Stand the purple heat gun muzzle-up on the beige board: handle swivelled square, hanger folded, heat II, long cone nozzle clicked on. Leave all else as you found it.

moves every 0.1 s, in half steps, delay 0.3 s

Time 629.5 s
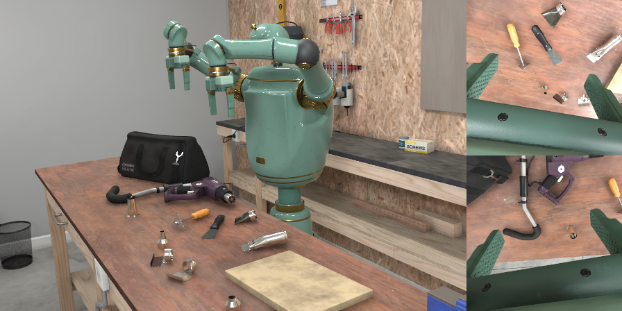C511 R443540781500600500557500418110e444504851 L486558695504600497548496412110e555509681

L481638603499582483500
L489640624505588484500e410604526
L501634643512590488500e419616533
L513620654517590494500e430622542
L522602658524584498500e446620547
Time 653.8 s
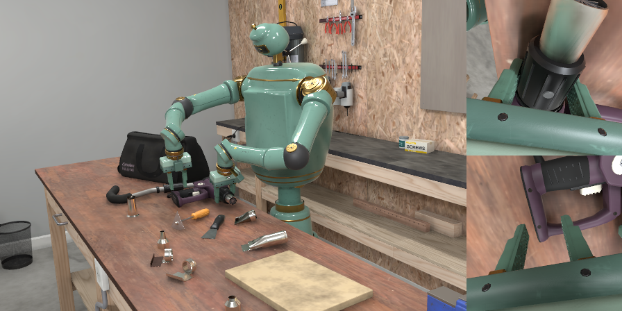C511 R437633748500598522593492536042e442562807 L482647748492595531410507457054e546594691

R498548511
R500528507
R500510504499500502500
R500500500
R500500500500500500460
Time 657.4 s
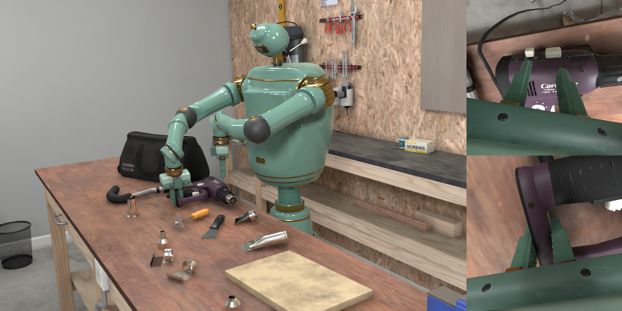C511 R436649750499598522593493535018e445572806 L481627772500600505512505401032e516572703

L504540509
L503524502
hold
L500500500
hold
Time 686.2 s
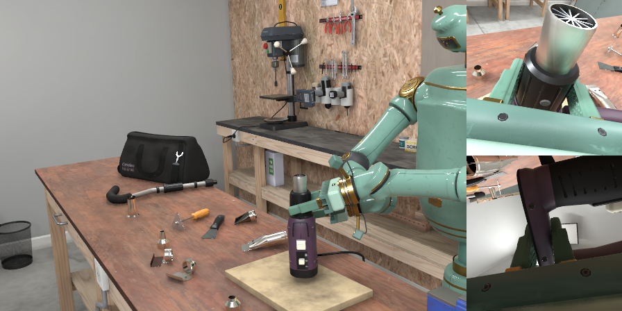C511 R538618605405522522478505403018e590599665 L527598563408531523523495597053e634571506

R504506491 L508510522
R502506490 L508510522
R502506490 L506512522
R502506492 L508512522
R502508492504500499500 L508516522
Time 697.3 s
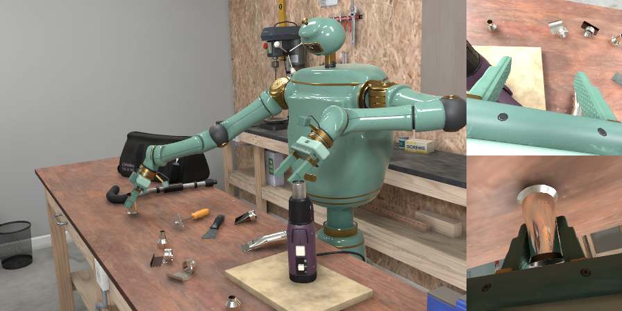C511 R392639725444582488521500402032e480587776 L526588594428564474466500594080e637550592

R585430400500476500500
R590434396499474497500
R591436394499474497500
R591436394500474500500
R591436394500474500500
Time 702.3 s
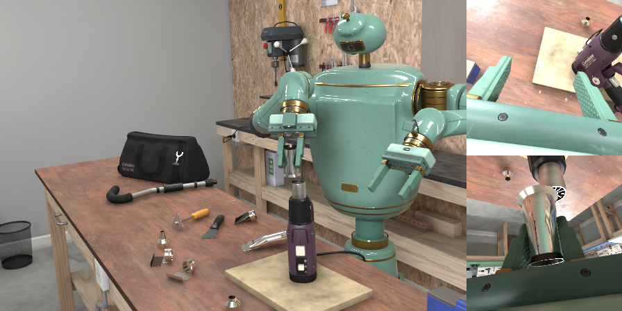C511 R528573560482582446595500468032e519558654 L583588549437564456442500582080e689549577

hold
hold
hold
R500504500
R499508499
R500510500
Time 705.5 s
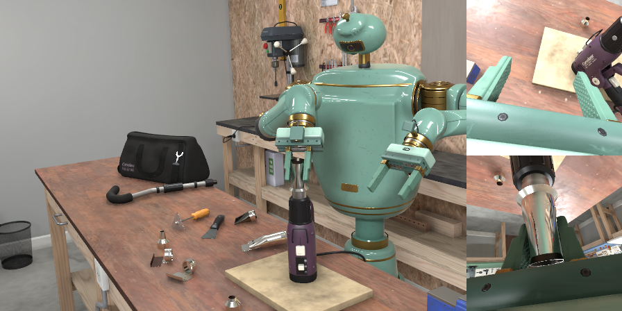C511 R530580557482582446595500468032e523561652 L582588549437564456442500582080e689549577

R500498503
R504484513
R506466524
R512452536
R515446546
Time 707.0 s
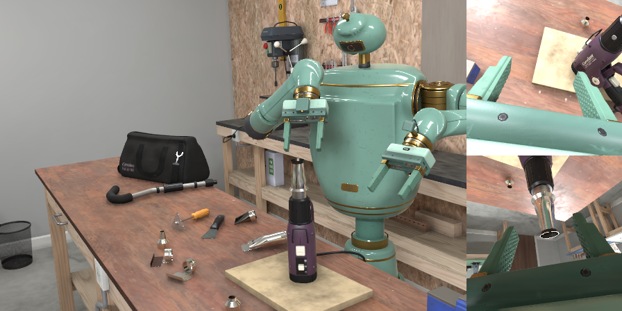C511 R537565575482582445595500468070e515560656 L582588549437564456442500582080e689549577

B487505500
B479509499
B471513499
B463516499
B457518499
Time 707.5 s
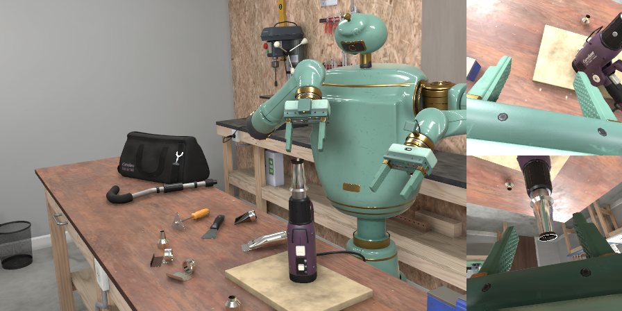C511 R539566576482582446595500468070e517560657 L585588551437564456442500582080e691549579

B454520499
B453520499
B453520499
B454520499
R499500501 B458518499
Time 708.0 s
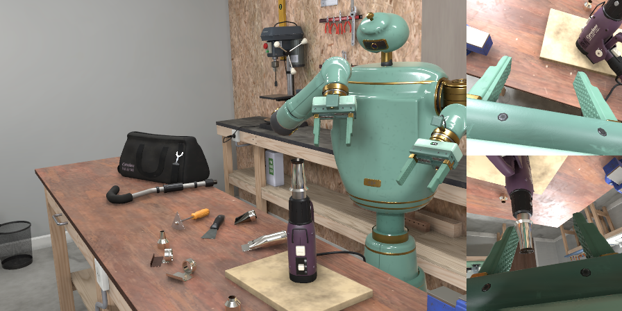C511 R560565588482582446595500468070e536560667 L606587562437564456443500582080e710549588

B464515499
B472512499
B480508500
B490504500
hold
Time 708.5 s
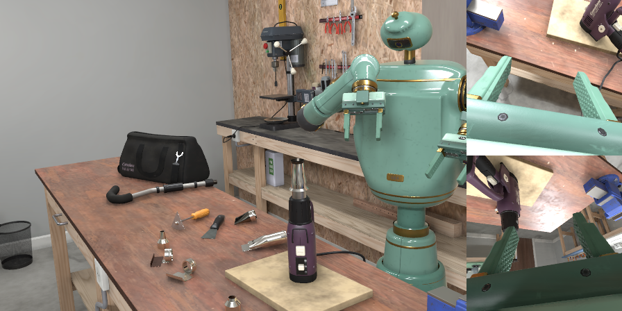C511 R581565599481582446595500467070e558560679 L626587572436564456443500582080e732549599

hold
hold
hold
hold
hold
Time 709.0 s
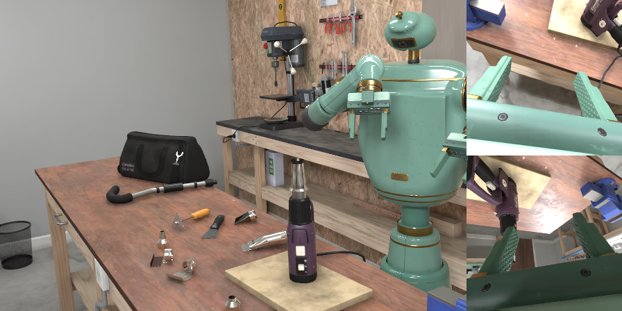C511 R583566600481582446595500467070e563560682 L629588574437564456443500582080e737549601

hold
hold
hold
hold
hold
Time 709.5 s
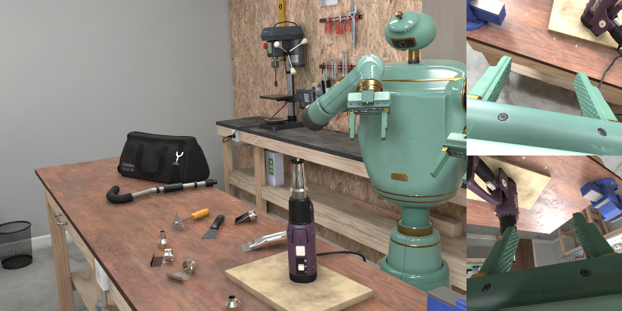C511 R584565600481582446595500467070e563560682 L629588574437564456443500582080e736549601

hold
hold
hold
hold
hold
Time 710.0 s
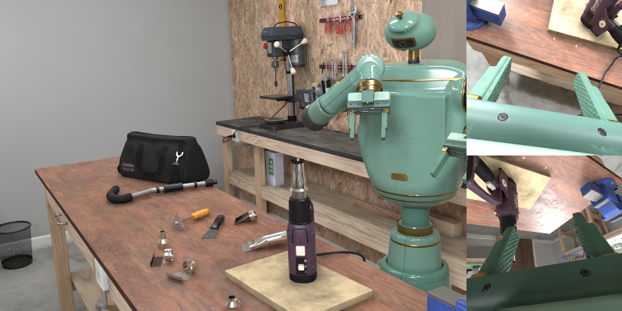C511 R584565600481582446595500467070e563560682 L629588574437564456443500582080e736549601

hold
hold
hold
hold
hold
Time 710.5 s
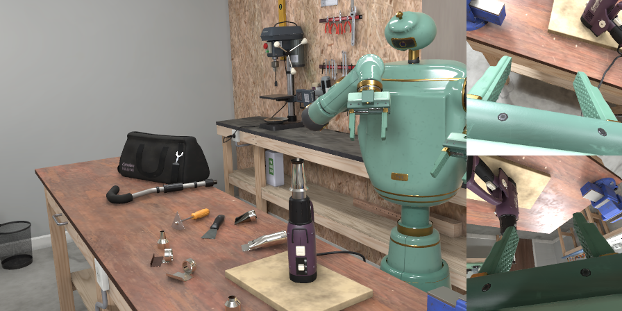C511 R584565600481582446595500467070e563560682 L629588574437564456443500582080e736549601

done
